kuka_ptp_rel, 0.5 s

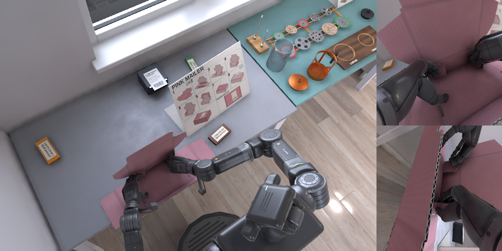R joints 52 22 -85 105 4 -63 17, 459 24 20, 56 -24 -79, 43 90 3, 0, tips 14 45 121, 22 57 125, 4 57 124, -12 57 121, -28 56 110. L joints -1 40 -11 114 50 -40 17, 440 207 41, 20 -48 -86, -95 11 -29, 61, tips 15 -9 124, 21 -86 125, 4 -83 125, -12 -85 122, -28 -87 109. Torso joints 298. Base. Camera 42 315 1428, 34 -29 -89, -56 -83 5

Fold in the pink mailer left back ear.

L: PTP_REL {A1 5.76, A2 4.51, A3 1.56, A4 8.10, A5 0.16, A6 -16.72, A7 10.25}
L: GRIP(61.6)
L: SET_middle({middle_x -0.2, middle_y -1.3, middle_z -0.1})
